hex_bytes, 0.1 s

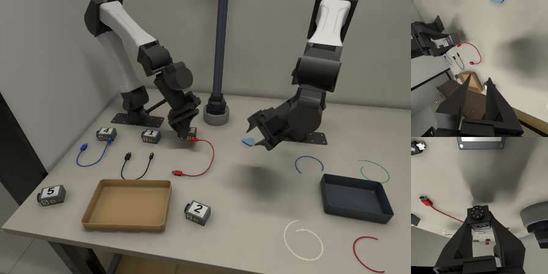R -71 509 649, 50 86 -13, 7 11 99, 40. L 127 417 514, -65 74 16, 53 59 -60, 36. Camera 565, 0 63 78, 100 0 0

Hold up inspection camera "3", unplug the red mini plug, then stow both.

7958077D489C8147719A77FC78C84387684C877851
